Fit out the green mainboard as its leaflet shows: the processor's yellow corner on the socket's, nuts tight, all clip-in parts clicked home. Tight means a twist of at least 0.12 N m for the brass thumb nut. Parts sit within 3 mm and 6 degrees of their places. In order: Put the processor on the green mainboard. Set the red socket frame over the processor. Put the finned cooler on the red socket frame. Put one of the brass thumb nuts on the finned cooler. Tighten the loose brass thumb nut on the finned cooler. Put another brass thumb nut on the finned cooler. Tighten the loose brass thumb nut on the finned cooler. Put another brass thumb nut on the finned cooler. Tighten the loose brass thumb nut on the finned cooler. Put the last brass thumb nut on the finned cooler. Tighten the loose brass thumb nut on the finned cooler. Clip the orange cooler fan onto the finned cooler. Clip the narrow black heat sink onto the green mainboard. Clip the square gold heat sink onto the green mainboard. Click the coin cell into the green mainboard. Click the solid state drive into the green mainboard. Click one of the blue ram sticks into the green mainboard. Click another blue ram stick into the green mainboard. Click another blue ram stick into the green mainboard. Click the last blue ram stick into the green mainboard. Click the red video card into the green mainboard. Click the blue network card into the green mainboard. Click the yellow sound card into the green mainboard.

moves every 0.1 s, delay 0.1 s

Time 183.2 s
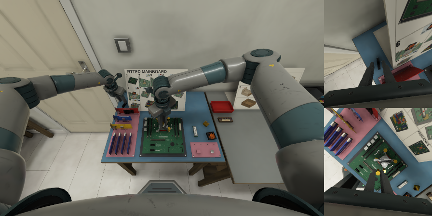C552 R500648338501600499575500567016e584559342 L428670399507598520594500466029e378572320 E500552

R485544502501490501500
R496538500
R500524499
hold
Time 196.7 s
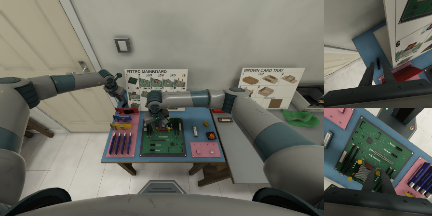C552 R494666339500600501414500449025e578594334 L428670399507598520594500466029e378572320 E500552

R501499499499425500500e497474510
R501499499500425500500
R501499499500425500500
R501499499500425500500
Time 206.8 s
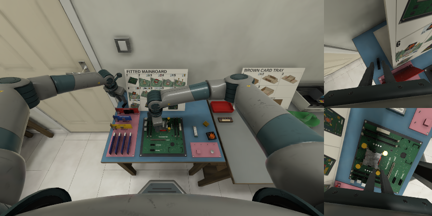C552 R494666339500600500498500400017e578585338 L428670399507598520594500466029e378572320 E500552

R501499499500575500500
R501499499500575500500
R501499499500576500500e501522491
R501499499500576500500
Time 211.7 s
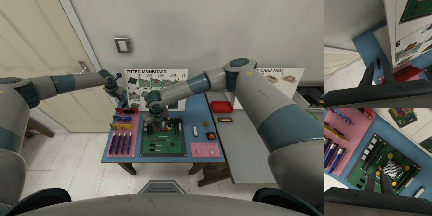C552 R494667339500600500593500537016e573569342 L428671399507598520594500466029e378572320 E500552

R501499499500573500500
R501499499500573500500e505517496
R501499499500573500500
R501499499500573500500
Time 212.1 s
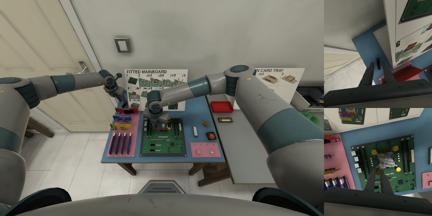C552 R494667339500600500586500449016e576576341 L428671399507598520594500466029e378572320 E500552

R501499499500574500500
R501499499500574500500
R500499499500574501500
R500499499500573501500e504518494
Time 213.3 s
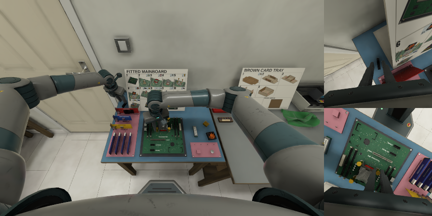C552 R494667339500600500401500487016e579597333 L428670399507598520594500466029e378572320 E500552

R501499499500550500500
R501499499501547500500
R501499499501547500500
R501499499500542500500
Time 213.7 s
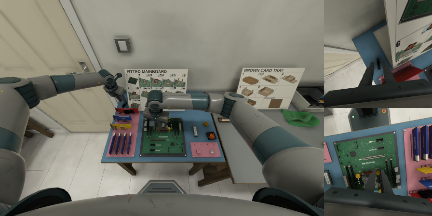C552 R494667339500600500407500536016e579601331 L428670399507598520594500466029e378572320 E500552

R501499499500529500500
hold
R500499499500506500500
hold
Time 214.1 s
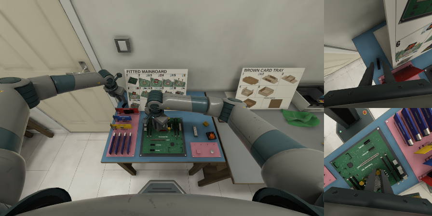C552 R494667339500600500427500568016e578605329 L428670399507598520594500466029e378572320 E500552

hold
R500499499500501500511
hold
hold
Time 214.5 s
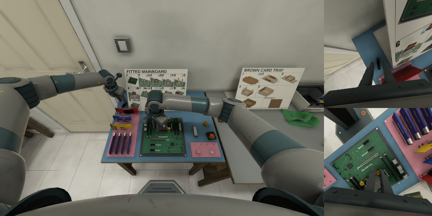C552 R494666339500600500427500569027e578605329 L428670399507598520594500466029e378572320 E500552

hold
hold
hold
R503488498
R507479498500499500500
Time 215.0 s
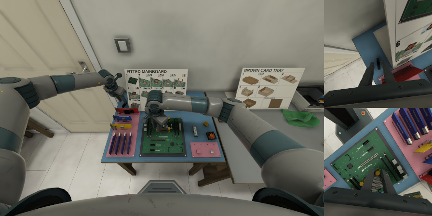C552 R494666339500600500428500569027e578605329 L428670399507598520594500466029e378572320 E500552

R522475498500495500500
R540480496500489500500
R557488496500485500500e556483494
R565494495500481500540
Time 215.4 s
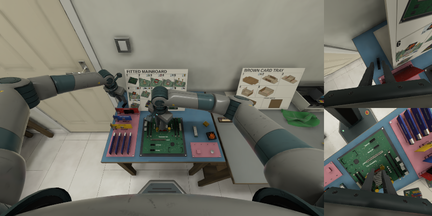C552 R504659338500600500422500562027e588601329 L428670399507598520594500466029e378572320 E500552

R568498495500479500540
R568501494500478500531
R568502494500478500500
R567504494499478500500
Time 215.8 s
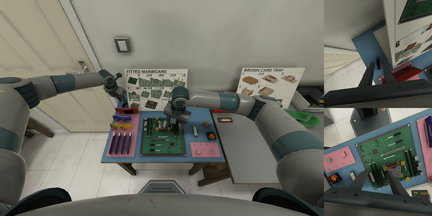C552 R523659337500600501410499544070e604597325 L428670399507598520594500466029e378572320 E500552

R567505494499477500500
R566506495499477500500e556480467
R567507495500477499500e554479465
R567508495500478499500e552478462
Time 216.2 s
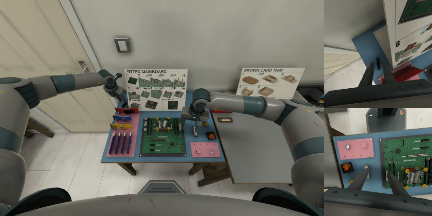C552 R545661336499600500402499520070e625592314 L428670399507598520594500466029e378572320 E500552

R567509495500479500500
R566511495500480500500
R562513495500482500500
R556514495500484499500
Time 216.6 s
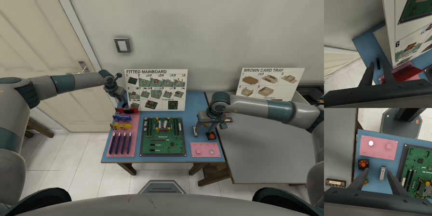C552 R569665335499600500400499493070e644584298 L428670399507598520594500466029e378572321 E500552

R544515496500489499500
R531514497
R517510498
hold
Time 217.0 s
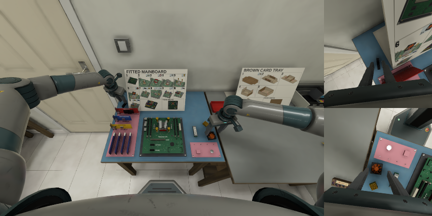C552 R580670334500600500401500484070e650582291 L428670399507598520594500466029e378572321 E500552

hold
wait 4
R499499499
R498499499
hold
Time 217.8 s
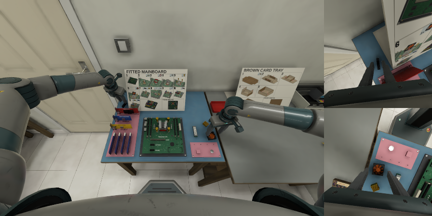C552 R581671334500600500401500484070e650582289 L428670399507598520594500466029e378572321 E500552

R499499499
hold
hold
R500507499
R500514499
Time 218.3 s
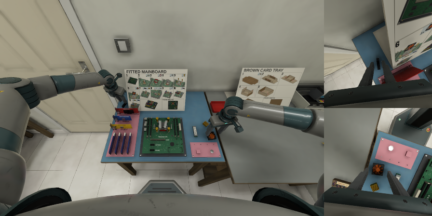C552 R581671334500600500401500484070e650582290 L428670399507598520594500466029e378572321 E500552

R500519499
R500518500
R500517500e497505503
R499515499501500501500
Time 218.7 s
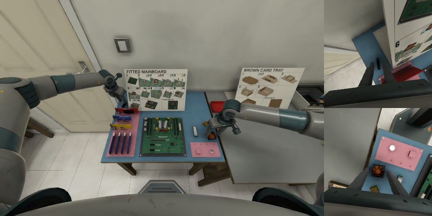C552 R581676334500600499401500484070e649584290 L428670399507598520594500466029e378572321 E500552

R500510500
R500505499
hold
hold
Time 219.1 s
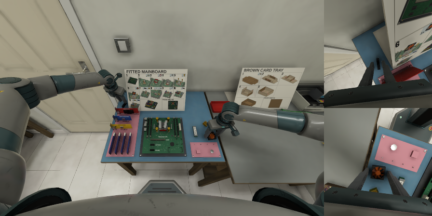C552 R581680334499600500401499484070e649585290 L428670399507598520594500466029e378572321 E500552

hold
R500499499500500500460
R500499499500500500460
R500499499500500500460
R500499500500500500490
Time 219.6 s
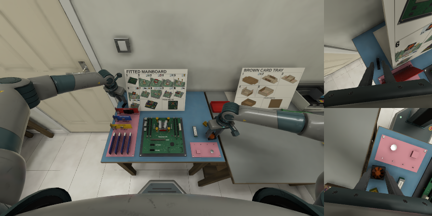C552 R581680334499600500401499484049e649585290 L428670399507598520594500466029e378572321 E500552

R500499500500500500490
R500499500500500499490
R499499499
hold
hold
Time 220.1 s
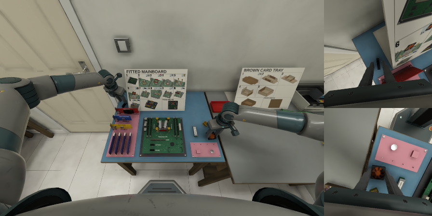C552 R581680334500600500401500484049e649585290 L428670399507598520594500466029e378572321 E500552

hold
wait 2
R492493501
R482486503500501500500
R466479506500502500500
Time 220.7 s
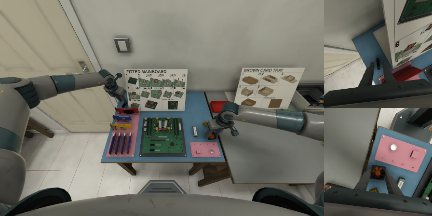C552 R580679334500600500401500484049e648585291 L428670399507598520594500466029e378572321 E500552

R453477508500503500500
R442476510500503500500
R436476511500503500500e459509545
R434476511500504500500e454508547
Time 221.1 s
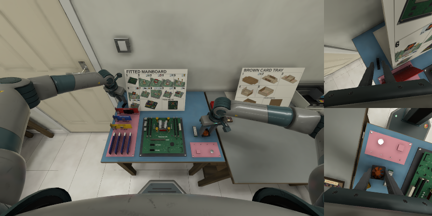C552 R567673337500600500401500487049e642587299 L428670399507598520594500466029e378572321 E500552

R434477511500504500500e450507546
R433478511500504500500e447507544
R433479512500504501500e443505542
R432480512500504501500
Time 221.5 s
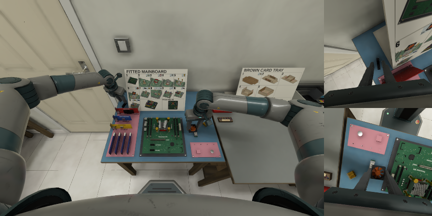C552 R543665341500600500400500491049e622590317 L428670399507598520594500466029e378572320 E500552

R433481512501504501500
R432482511501504500500
R433485511501504500500
R436490511
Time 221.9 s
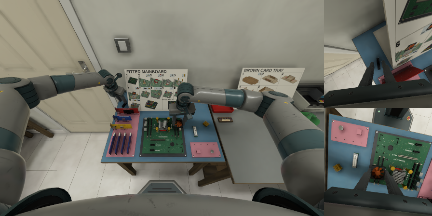C552 R524660345500600500400500496049e607591326 L428670399507598520594500466029e378572320 E500552

R443496510501502501500
R461507506
R480515502501501501500
R494515500
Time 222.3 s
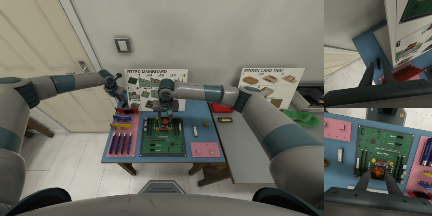C552 R504659348500600500400500498049e588593332 L428671399507598520594500466029e378572320 E500552

hold
R500502499500500500500
hold
hold
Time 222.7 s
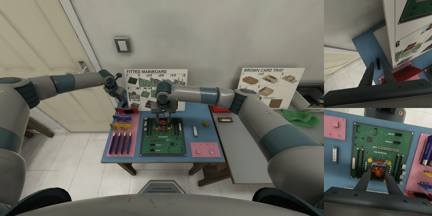C552 R503662349500600501400500499049e587595332 L428670399507598520594500466029e378572320 E500552

R501499499
hold
hold
R503499499
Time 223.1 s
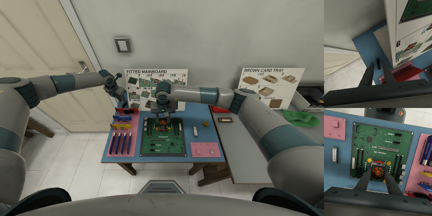C552 R503662348500600500400500499049e587595332 L428670399507598520594500466029e378572320 E500552

hold
hold
hold
R501503499
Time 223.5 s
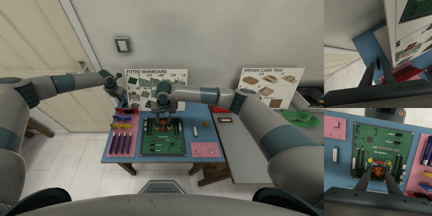C552 R504662349500600500400500499049e587595332 L428670399507598520594500466029e378572320 E500552

R501506499499501500500
R501509499
R501509499
R501509499
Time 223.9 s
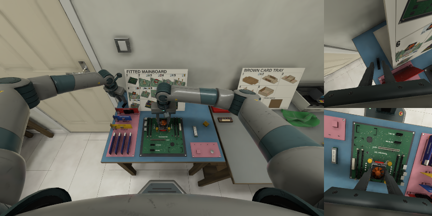C552 R504664348500600499400500500049e587596332 L428670399507598520594500466029e378572320 E500552

R501508499
R501509500501500500500
R501511500
R501512500
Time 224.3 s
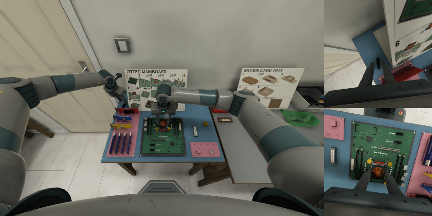C552 R503666349500600500400500500049e587597332 L428670399507598520594500466029e378572321 E500552

R501510500
R501507500
R502504500
R502501500
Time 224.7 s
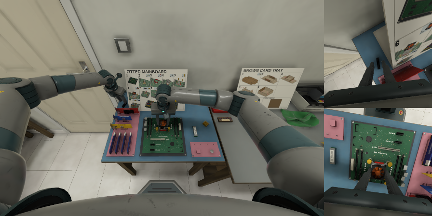C552 R503666349500600500400500500049e587597332 L428671400507598520594500466029e378572321 E500552

R501498500
R501497500
hold
hold
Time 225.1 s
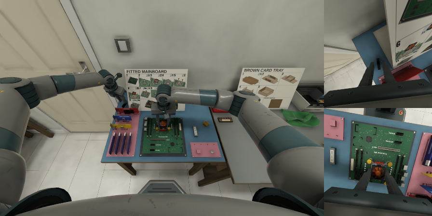C552 R503666348500600500400500500049e587597331 L428670399507598520594500466029e378572321 E500552

R501497500500500500510
R501497500500500500507
hold
hold
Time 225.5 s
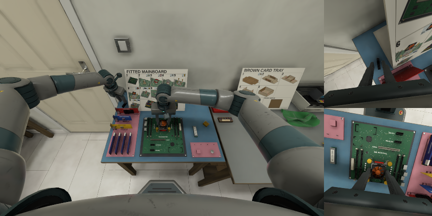C552 R504665349500600500400500500056e587596331 L428670399507598520594500466029e378572320 E500552

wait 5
R500499499
hold
hold
hold
R502489499
R507479499500501500500
R523477501500506500500
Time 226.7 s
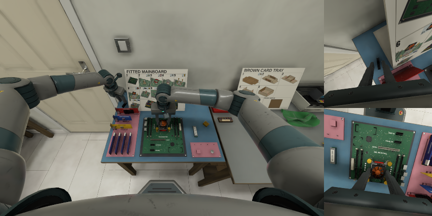C552 R503665348500600500400500500056e587596331 L428670399507598520594500466029e378572320 E500552

R541484503500511500500e537487494
R557493505500517500500e550492486
R564499506500520500494
R566504505500522500500
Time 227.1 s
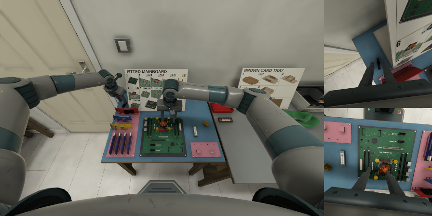C552 R516659350500600500401500513056e602592328 L428670399507598520594500466029e378572320 E500552

R564507505499523500500
R562509505500523500500
R561509505500523500500
R562510505500523499500
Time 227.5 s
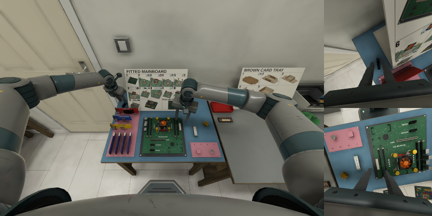C552 R534661352499600500406499535050e614592322 L428670399507598520594500466029e378572320 E500552

R563511505500523500500
R564512505500523500500
R564513505500522500500e536494469
R561513505500520500500e531493472
